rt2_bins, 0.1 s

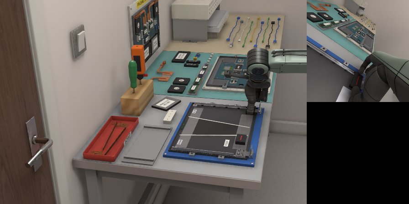R 354 -227 6, 3 0 -100, -44 -90 -2, 26, tips 22 25 129, 24 85 129, 8 54 75, -13 52 67. Base. Camera 883 1238 753, -11 -90 -42, -99 14 -5

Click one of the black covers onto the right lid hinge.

0 128 128 128 128 128 128 231 127 127 129 128 128 128 128 128 128 128 128 128 128 128 128
